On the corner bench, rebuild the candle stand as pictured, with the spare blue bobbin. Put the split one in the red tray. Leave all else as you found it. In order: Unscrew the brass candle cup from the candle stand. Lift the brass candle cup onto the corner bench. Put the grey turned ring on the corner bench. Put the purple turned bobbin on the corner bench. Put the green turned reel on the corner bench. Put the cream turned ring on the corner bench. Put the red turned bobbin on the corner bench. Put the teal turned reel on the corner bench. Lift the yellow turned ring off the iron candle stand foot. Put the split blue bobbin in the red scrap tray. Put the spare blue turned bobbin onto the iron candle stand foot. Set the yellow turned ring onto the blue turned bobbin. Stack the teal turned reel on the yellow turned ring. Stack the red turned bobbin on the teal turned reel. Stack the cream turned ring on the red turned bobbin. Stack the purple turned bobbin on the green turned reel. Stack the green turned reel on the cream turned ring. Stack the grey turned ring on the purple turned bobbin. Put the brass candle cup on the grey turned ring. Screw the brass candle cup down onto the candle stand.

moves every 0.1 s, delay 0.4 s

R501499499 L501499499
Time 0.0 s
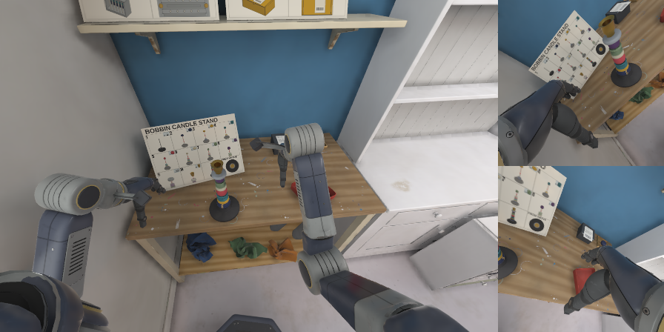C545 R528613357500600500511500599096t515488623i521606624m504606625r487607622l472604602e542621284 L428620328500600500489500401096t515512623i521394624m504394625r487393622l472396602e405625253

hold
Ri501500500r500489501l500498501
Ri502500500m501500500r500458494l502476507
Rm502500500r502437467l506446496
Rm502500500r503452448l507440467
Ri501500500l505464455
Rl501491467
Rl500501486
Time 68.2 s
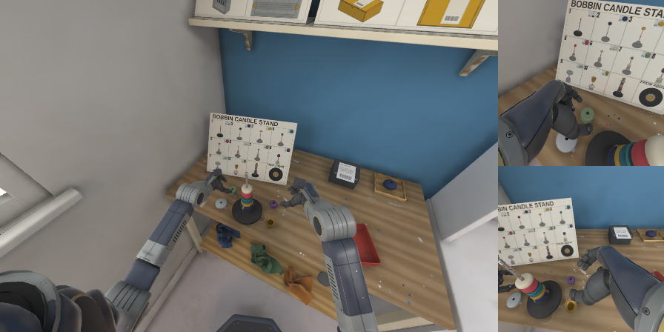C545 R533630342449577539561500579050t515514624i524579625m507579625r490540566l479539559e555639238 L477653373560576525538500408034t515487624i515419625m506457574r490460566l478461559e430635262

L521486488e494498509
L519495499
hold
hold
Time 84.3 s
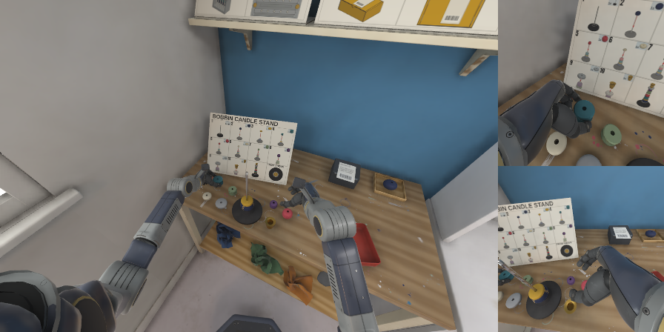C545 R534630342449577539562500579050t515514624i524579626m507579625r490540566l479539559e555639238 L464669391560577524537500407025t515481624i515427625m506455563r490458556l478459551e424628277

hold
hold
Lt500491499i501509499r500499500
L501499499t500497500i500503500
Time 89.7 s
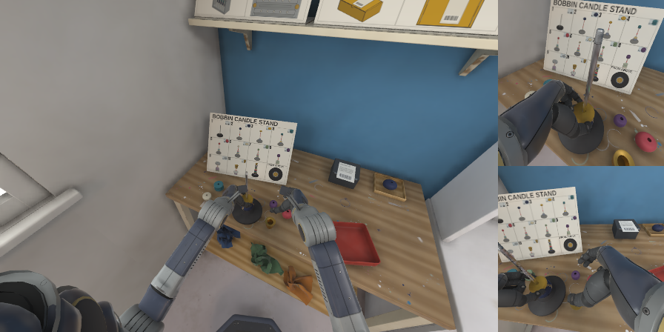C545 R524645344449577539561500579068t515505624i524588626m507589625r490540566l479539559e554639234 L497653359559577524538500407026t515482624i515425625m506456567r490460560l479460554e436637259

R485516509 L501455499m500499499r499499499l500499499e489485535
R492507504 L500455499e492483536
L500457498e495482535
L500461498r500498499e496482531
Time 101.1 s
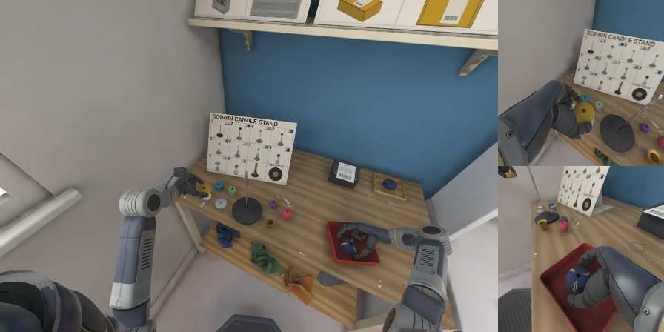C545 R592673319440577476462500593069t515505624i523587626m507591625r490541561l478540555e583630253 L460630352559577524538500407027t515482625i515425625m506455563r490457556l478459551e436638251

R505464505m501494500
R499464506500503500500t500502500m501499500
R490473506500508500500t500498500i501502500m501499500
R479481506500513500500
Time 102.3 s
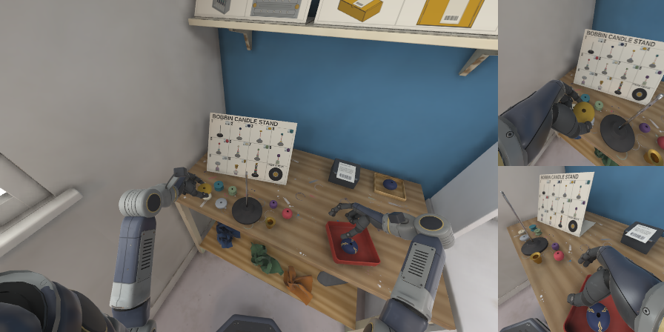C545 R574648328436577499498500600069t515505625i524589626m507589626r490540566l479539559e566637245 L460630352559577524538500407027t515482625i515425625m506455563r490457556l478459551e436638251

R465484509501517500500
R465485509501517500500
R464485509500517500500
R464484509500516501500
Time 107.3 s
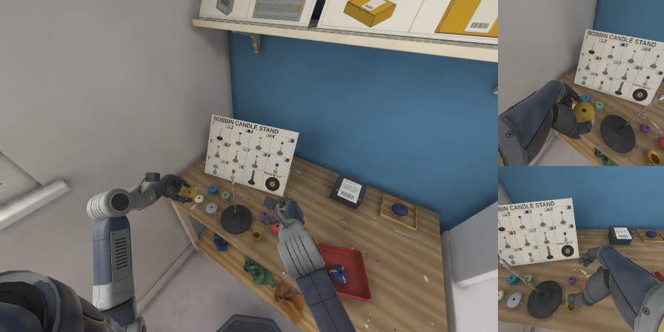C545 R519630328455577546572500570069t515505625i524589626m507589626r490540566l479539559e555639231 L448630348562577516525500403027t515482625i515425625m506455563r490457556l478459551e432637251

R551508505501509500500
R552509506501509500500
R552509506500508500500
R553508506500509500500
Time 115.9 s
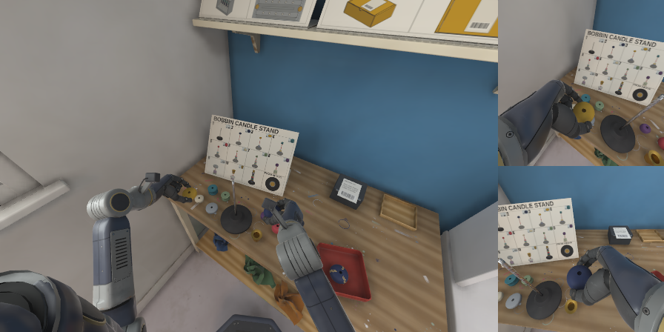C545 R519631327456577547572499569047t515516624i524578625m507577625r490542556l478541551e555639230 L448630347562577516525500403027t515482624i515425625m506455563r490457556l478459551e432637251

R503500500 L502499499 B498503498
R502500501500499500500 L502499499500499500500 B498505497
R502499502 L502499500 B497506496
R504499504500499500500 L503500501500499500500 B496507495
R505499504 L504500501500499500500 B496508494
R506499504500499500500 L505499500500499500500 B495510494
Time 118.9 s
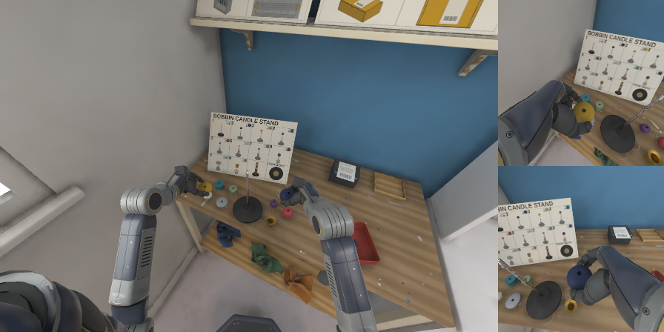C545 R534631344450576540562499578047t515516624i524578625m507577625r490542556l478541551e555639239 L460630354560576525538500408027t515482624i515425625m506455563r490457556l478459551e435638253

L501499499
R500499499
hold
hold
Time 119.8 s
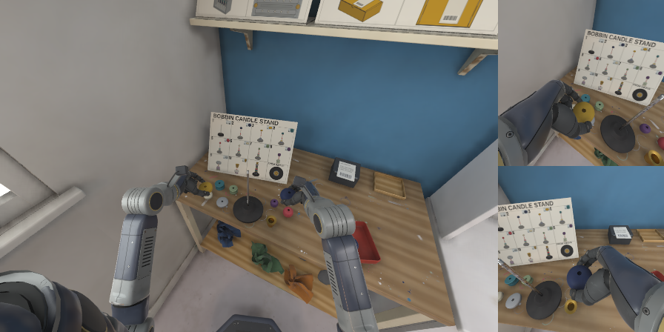C545 R534631344449577540562500579047t515516624i524578625m507577625r490542556l478541551e556639241 L461630354560576525538500408027t515482624i515425625m506455563r490457556l478459551e435638252

R466463512
R465473514
R465484516
R467494517
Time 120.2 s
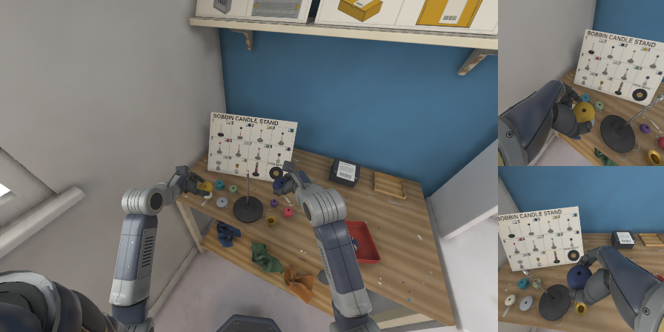C545 R524617348450577540562500579047t515516624i524578625m507577625r490542556l478541551e557634261 L461630354560576525538500408027t515482624i515425625m506455563r490457556l478459551e435638252

R471500516
R480507511
R489511506
R496508501
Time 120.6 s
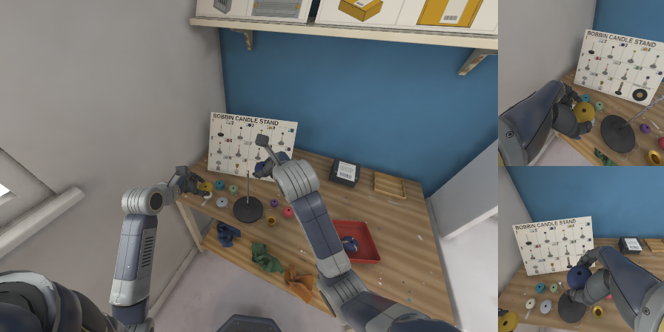C545 R508607355450577540562500579047t515516624i524578625m507577625r490542556l478541551e552627276 L461630353560576525538500408027t515482624i515425625m506455563r490457556l478459551e435638252

R500502499t502511499r500501499l500501500
hold
hold
R500500499
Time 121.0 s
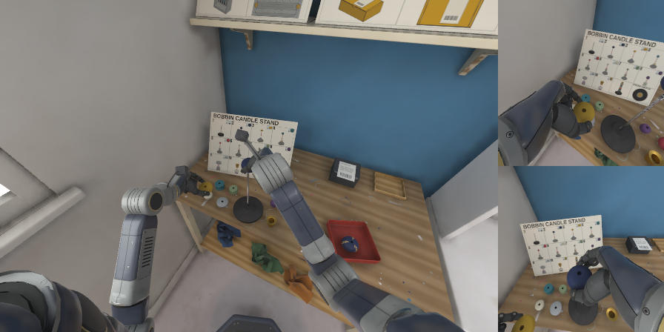C545 R500610360450577539561500579047t515516624i524578625m507577625r490542556l478541551e550626277 L461630353560576525538500408027t515482624i515425625m506455563r490457556l478459551e435638252

R499501499
R499501499
R500501499
R500504499
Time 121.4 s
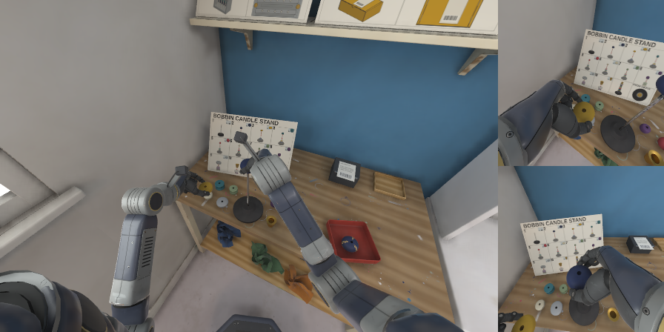C545 R500611360449577540561500579047t516516624i524578625m507577625r490543556l478542551e549626277 L461630353560576525538500408027t515482624i515425625m506455563r490457556l478459551e435638252

R500508499 Lt500488498
R501515499t500511499
R501522499
R501531499
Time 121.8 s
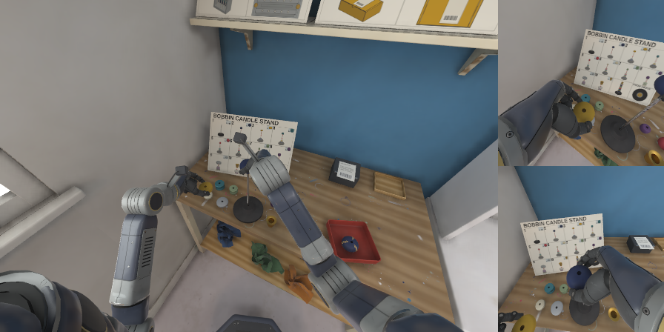C545 R500612360449577540561500579047t516516624i524578625m507577625r490543556l478542551e549627276 L461630353560576525538500408027t515482624i515425625m506455563r490457556l478459551e435638252

R501538498e508511479
R501542498
R501542498 L502498499
R501542498 L508492499
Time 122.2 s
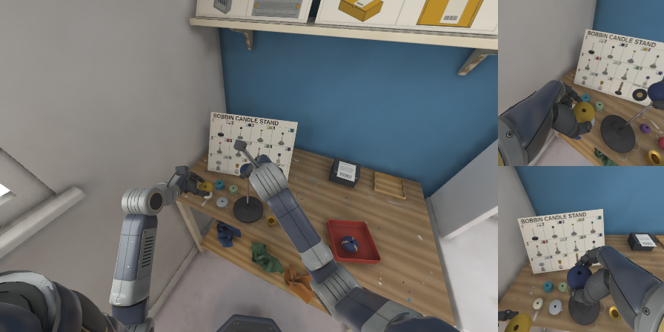C545 R500620360449577540561500579046t516516624i524578625m507577625r490543556l478542551e551630271 L461630353560576525538500408027t515482624i515425625m506455563r490457556l478459551e435638252

R501542499 L515483500
R501542499 L524472502
R501541498t499510498 L533463503
R501536498 L537462503
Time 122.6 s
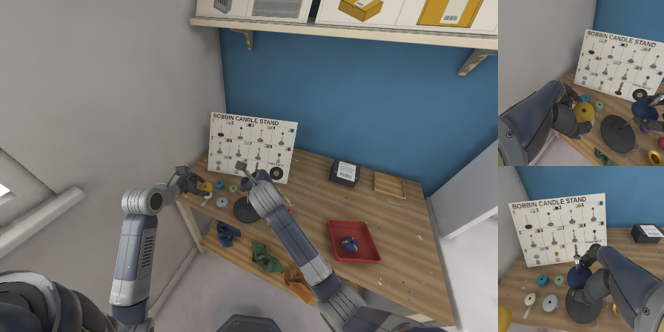C545 R500638360449577540561500579046t516516624i524578625m507577625r490543556l478542551e553634261 L461630353560576525538500408027t515482624i515425625m506455563r490457556l478459551e434637253

R501530499 L538466504500501500500
R501521499 L539476506
R501514498t500508499i499495499m500496499 L539486508e503483536
R501507498t500503500i500498500m500499500 L537494509e507486528
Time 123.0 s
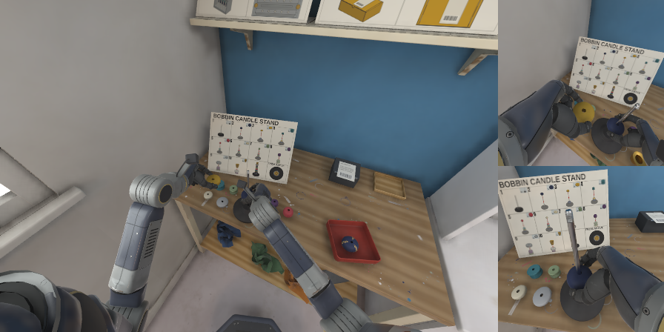C545 R500657360449577540561500579046t516516624i524578625m507577625r490543556l478542551e554636255 L473617355560576525538500408027t515482624i515425625m506455563r490457556l478459551e426632269

Rt500499500i500501500m500501500 L533500508e510491521
Rt500498500i500502500m500502500 L524507505
R502498498t500497500i500503500m500503500 L513511502
R508495493t500496500i500504500m500504500 L505508500
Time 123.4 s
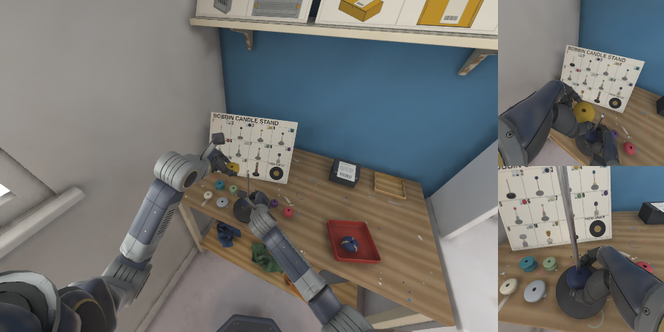C545 R499666360449576540561500579046t515516624i524578625m507577625r490543556l478542551e553637253 L490608358560577524538500407027t515482624i515425625m506455563r490457556l478459551e427625286

R515492488t500492500i499508500m500508500r500498504l501498503
R524488482r500499504l500499503 L501500499
R531484478t500497500i500502500m500503500r500498507l501498505
R534477479t500498500i500502500m500503500r500499505
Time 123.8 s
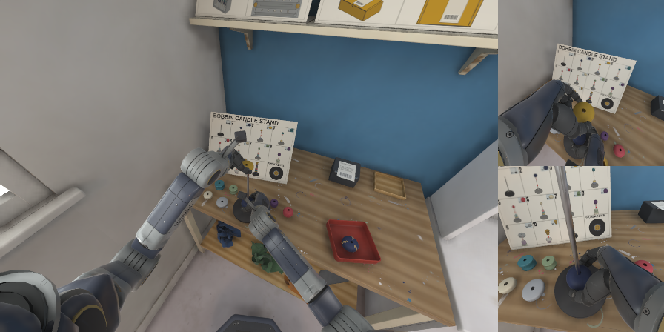C545 R500665359449577540561500579053t515513624i524581625m507580625r490543556l478542551e554637252 L498612360560577524538500407027t515482624i515425625m506455563r490457556l478459551e430624287

R533469483t500498500i500501500r500500504l500500502
R532463487r500500502l500500502
R531459490r500500502
R531457492l500500502
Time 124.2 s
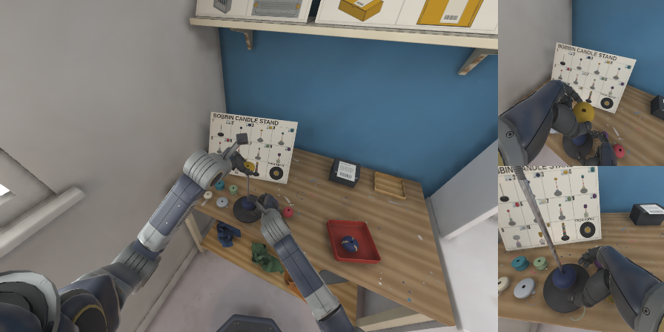C545 R511659351449577540562500579065t515507624i524587625m507587625r490540562l478540555e555639239 L499612360560576524537500407027t515482624i515425625m506455563r490457556l478459551e430625287

R530459492r500500501
R523468493l501500501
R515478495
R508489497499500500500
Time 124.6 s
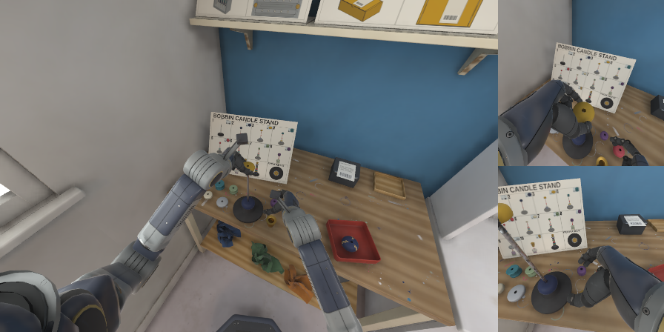C545 R526643346449576540562500579069t515505624i524589625m507589625r490540565l478540558e554639236 L498612360560576524537500407027t515482624i515425625m506455563r490457556l478459551e430625287

R502496499
hold
hold
hold
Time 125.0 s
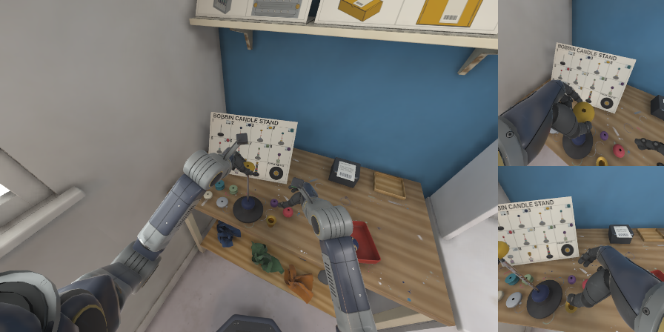C545 R534630343449576540561500579069t515505624i524589625m507589625r490540566l479540559e555639239 L498612360560576524537500407027t515482624i515425625m506455563r490457556l478459551e430625287

hold
hold
R499500499
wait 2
R500499499
hold
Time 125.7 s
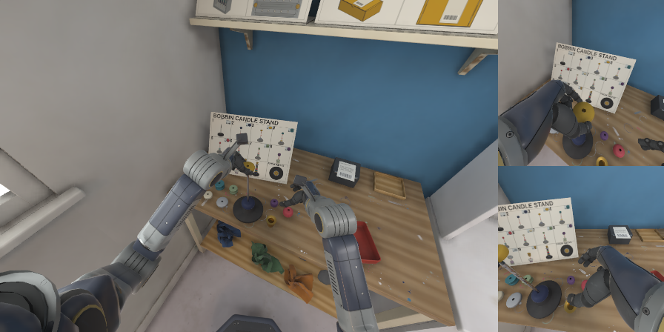C545 R534630343449577539561500579069t515505624i524589625m507589625r490540566l479540559e555639240 L498612360560576524537500407027t515482624i515425625m506455563r490457556l478459551e430625287

hold
L500500498
L500503498
L500506498
L500511499
L500517499
L500526499
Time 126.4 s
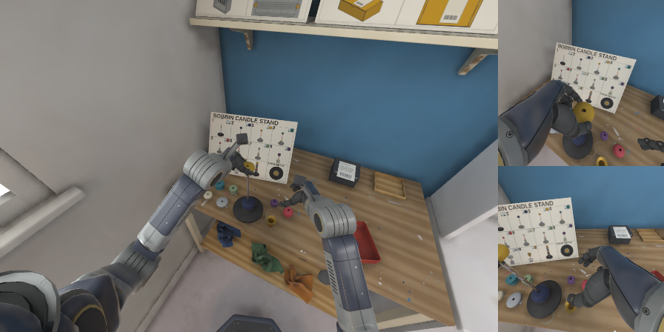C545 R534630343449577539561500579069t515505624i524589625m507589625r490540566l479540559e555639240 L498612360560576524537500407027t515482624i515425625m506455563r490457556l478459551e430625287

L500535499
L500541499e503513471
L500543499
L499543499
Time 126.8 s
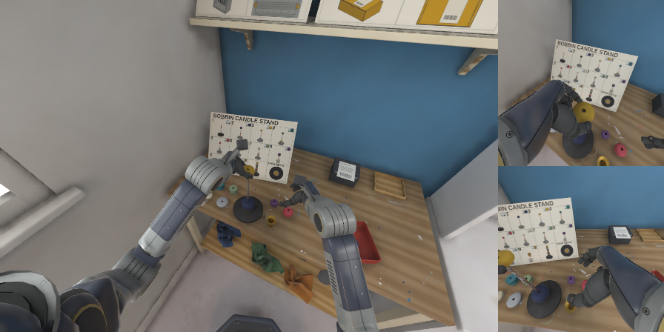C545 R534630343449577539561500579069t515505624i524589625m507589625r490540566l479540559e555639240 L499619360560576524537500407027t515482624i515425625m506455563r490457556l478459551e431629280

L499544499
L500541499
L500535499
L499527499
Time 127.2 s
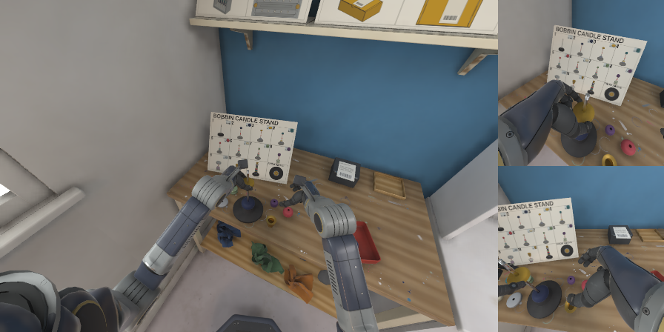C545 R534630343449577539561500579069t515505624i524589625m507589625r490540566l479540559e555639240 L498637360560577524537500407027t515482624i515425625m506455563r490457556l478459551e433635267

L499519499
L500510499t501494499i501506499
L500503499t500501500i500501500
Lt500501500i500498500
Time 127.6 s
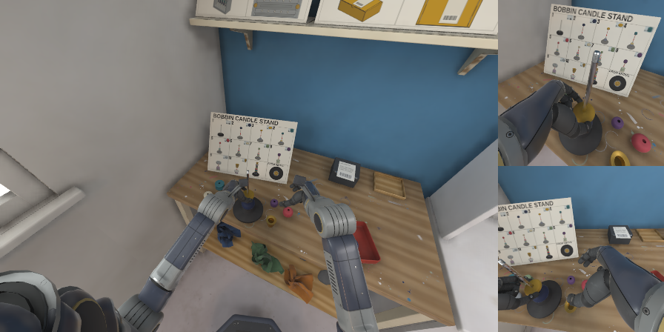C545 R534630343449577539561500579069t515505624i524589625m507589625r490540566l479540559e555639240 L498654360560576524537500407026t515482624i515425625m506455563r490457556l478459551e436637259

Lt500502500i500497500
Lt500503500i500496500
Lt500507500i500494500m500501503r500501502l500501502
Lm500500506r500500504l501503503
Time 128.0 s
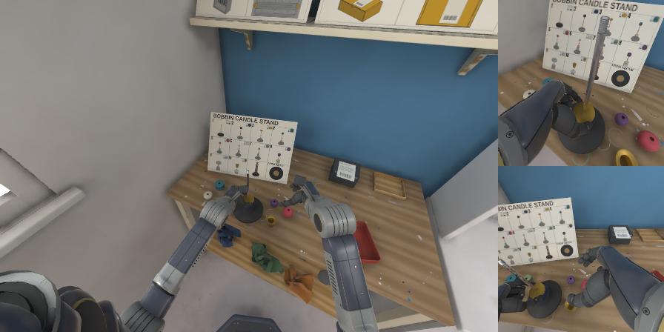C545 R534630344449577539561500579069t515505624i524589625m507589625r490540566l479540559e555639240 L498658360560576524537500407029t514484624i515424625m506455563r490457556l478459551e437638257

Lt500503500m500500506r500501504l501501505
Lm500500506r500503504l500501503
Lt501500500m500501505r500502504l500500502
L495499497m500501504r500501505l500500502
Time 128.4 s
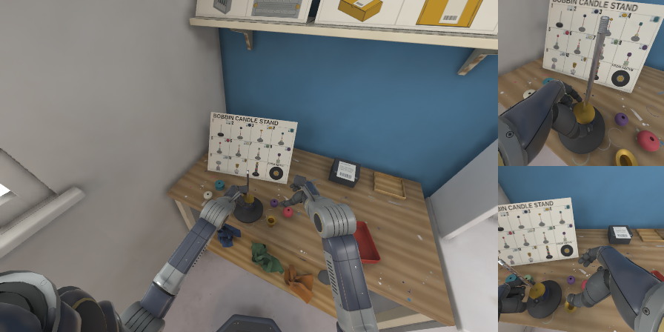C545 R534630344449577539561500579069t515505624i524589625m507589625r490540566l479540559e555639240 L498658360560576524537500407037t514489624i515418625m506456566r490458558l478460553e437638257

L487497494
L477495491l501500502
L466493489
R502503500t500506500i500495500m500495500 L462493498t500499500l500500502
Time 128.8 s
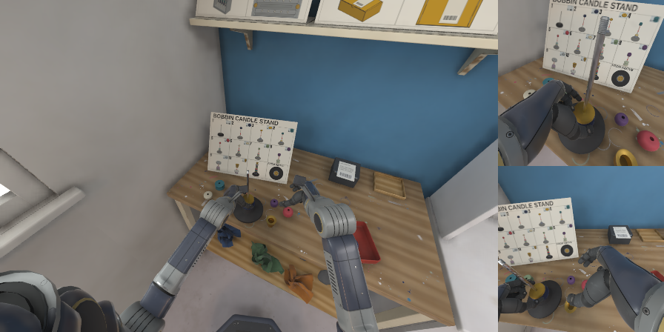C545 R534630343449577539561500579069t515505624i524589625m507589625r490540566l479540559e555639240 L498658360560577524537500407038t515490624i515417625m506457573r490460564l478461557e437638256

R505510502 L462496516l500500501e485498511
R510520505t500506500i500495500m500495500 L465499530e468494530
R516529508i500499500m500499500 L467500538
R519535509501500500500t500507500i500497500m500497500r500500499l500500499 L470500541
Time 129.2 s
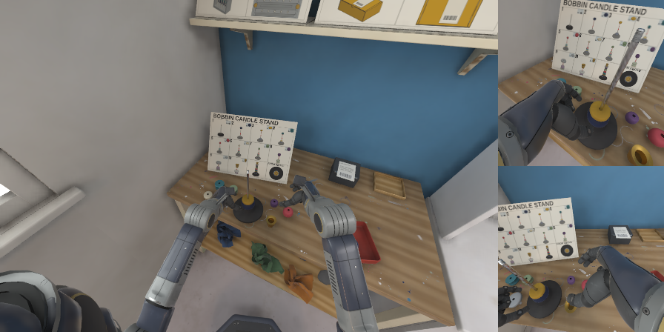C545 R535631344449577539561500579067t515506624i524587625m507588625r490540566l479540559e555639240 L484656358560576524538500407038t515490624i515417625m506457574r490460566l479461559e442639248

R521538509t500501500i500499500m500499500r500500501l500499500 L470499541
R519539508t500505500i500496500m500496500r500500499 L472502539
R514539506t500497500i501500500m500499500r500500501l500500501 L474510536
R509534503i500501500 L481517526
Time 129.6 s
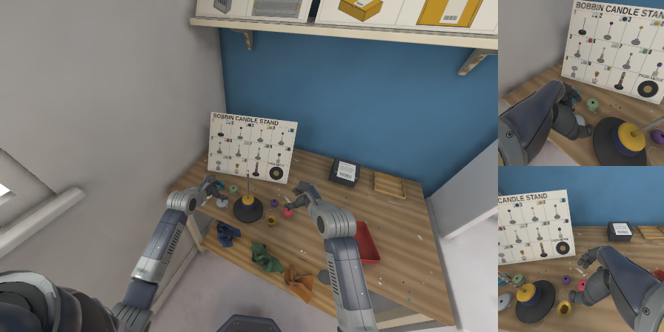C545 R541643347449577539561500579055t515513624i524583625m507583625r490540566l479540559e554639235 L470656373560577524537500407037t515489624i515417625m506457574r490460566l479461559e428635262

R504526500m500501500 L491520513
R501515499 L498516503
R501505499 L500508498
hold
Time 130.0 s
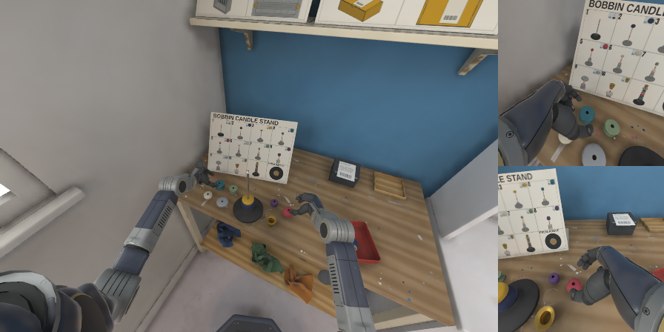C545 R547660350449577539561500579053t515513624i524581625m507581625r490540566l479539560e552639232 L459660389560576523537499407037t515489624i515417625m506457574r490460566l479461559e421628275

hold
hold
R497505501 L504505501e499498504
R494511503 L508510502e501497506
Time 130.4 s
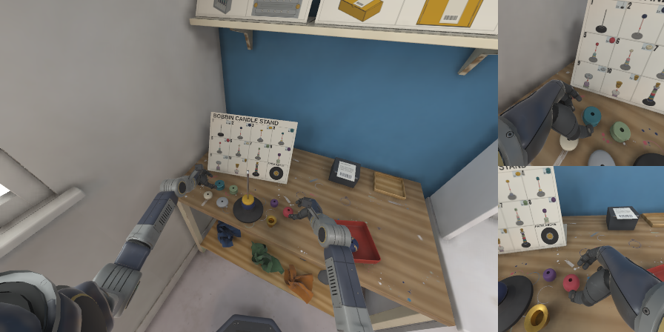C545 R548664350449576540561500579055t515512624i524582625m507582625r490540567l479539560e552639231 L458665390560576524537500407037t515489624i515417625m506457574r490460566l479461559e421628276

R492516505 L510514503e504498507
R492518506t500504500i500496500m500497500 L511517503500499501500t500497500i500504500
R492517505t500505500i500498500m500498500r500500499 L510516503
R494513503t500503500i500497500m500497500 L508512502
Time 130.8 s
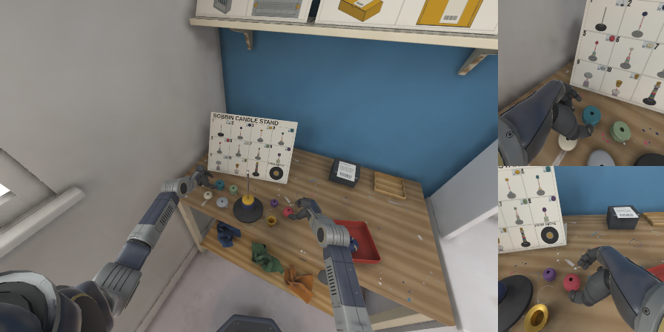C545 R546666351449577540561500579055t515512624i524582625m507582625r490540567l479539560e552639232 L460667391560576524537500407037t515489624i515417625m506457574r490460566l479461559e421627277

R497507501t500504500 L504506501t500497500i500503500
R499501500t500499500i500499500m499500500 Lt500492499i501508499m500500498r500500498l500500498
Rt500499500m499500500 Lt499500500i500499500m500500501r500500501l501500500
Rt499503500i500496500m500496500 Lt500498500i500503500m500500501r500500501
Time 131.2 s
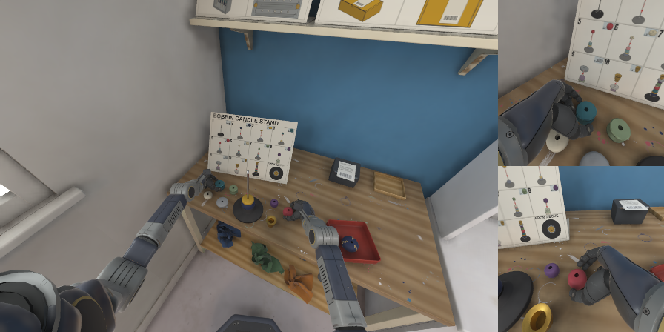C545 R543674353449577539561500579049t515515624i524579625m507579625r490540566l479539560e553639233 L464674392559577524538500407033t515487624i515421625m506457574r490460566l479461559e424627279

Rt500505500i500495500 L501499499i500502500r500500501l500500501
Ri500495500m500495500 Lt500493499i500507499m500500498r500500498l500500499
Rt500504500i500495500m500495500 Lt501489498i501511498m500500497r500500497l500500497
Rt500504500i500495500 Lt501489498m500500497r500500497
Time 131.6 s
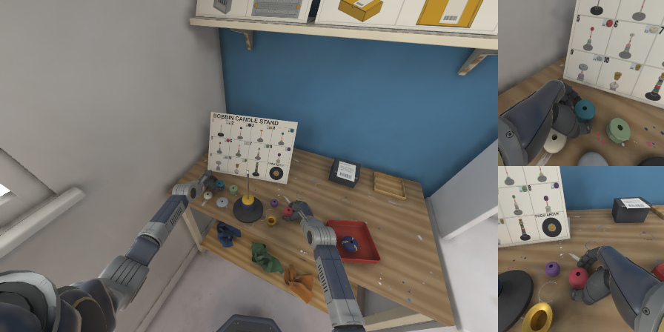C545 R543674354449576540561500579046t515516624i524578626m506578625r490540566l479539560e553639234 L464675393559577524538500408028t515484624i515423625m506457574r490460566l479461559e424627280

Rt500499500i500499500m500495500 Lt501489499i501511499m500500497r500500497l501499497
Rt500501500i500499500m500500501 Lm500500497r500500497
Rt500505499i500497499m500499499l500500499 Li501511498m500500497r500500497l501499498
Rt501511498i499494499m500498499r500500497l500500497 Lm500500497r500500497l500500498
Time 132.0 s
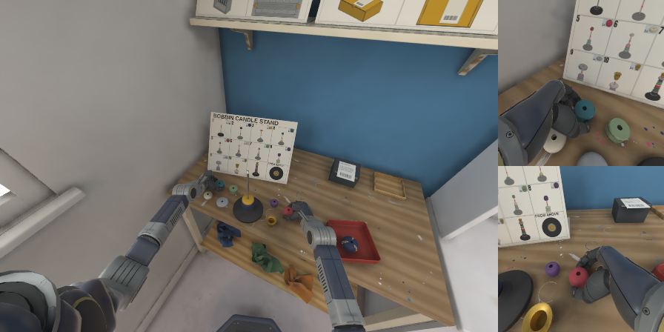C545 R543674354449577540561500579036t515521625i524572626m506572625r490540566l479539560e553639234 L464675393559577524538500408024t515480624i515427625m506457571r490460563l479461557e424627280

Rt501513498i499494499m500496499l501500497
Ri499494499m500495499r500500497 L500497499m500500497r500499497l500500498
Ri499493499r500500497l501501498 L500489499
R500497499l501501498 L500478499
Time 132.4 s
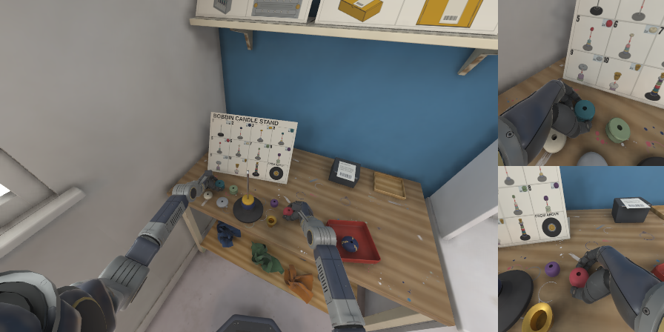C545 R543674354449577540561500579035t515521624i524571625m506571625r490540565l478539558e553639234 L464674393559577524538500408024t515481624i515427625m506457568r490460560l479460554e424627280

R500487499t500507499i500495499m500496499r500500497l500500498 L501465498m500499498r499499499l500499499
R500476499l500500498 L502455496e493497501
R500463498r500501497l500500498 L505450491e493497500
R498454496l500501498 L509450484m500499499r500498499l500499499e496499498
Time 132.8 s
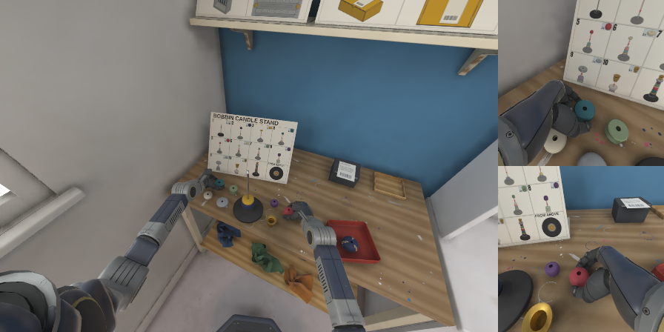C545 R543674354449577540561500579033t515522624i524571626m506571625r490540561l479540555e553639233 L464670392559577524538500408024t515481624i515427625m506457565r490459557l479460552e424627279

R494450492 L513452478e498501496
R490449487t501509498i499495499r500501499l500501499 L515454475
R487450482t501511498m500495499l500501499 L516455473
R485453480t501512498i499494499r499501499 L516455472
